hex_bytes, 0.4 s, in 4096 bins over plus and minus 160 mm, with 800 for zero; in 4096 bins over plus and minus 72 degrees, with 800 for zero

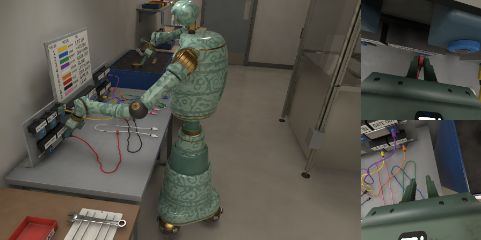R -243 572 1926, -49 87 7, 13 -1 99, 26. L -552 769 1220, -49 87 6, 15 1 99, 16. Base. Camera 827, 2 47 88, 100 -5 0

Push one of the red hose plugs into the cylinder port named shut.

800800800800800800C487DD7FA7EF8058077FFFFF8058007FE
